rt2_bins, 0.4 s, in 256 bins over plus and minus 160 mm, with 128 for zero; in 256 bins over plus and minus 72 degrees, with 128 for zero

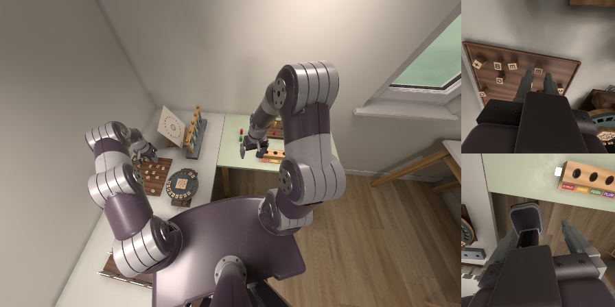R 357 -208 1009, 0 0 -100, 0 -100 0, 94. L 539 327 849, 0 0 -100, -35 -94 0, 27. Base. Camera 9 -15 1645, 50 -12 -86, -23 -97 0

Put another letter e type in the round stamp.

0 128 128 128 128 128 128 0 128 128 114 128 128 128 182 128 128 128
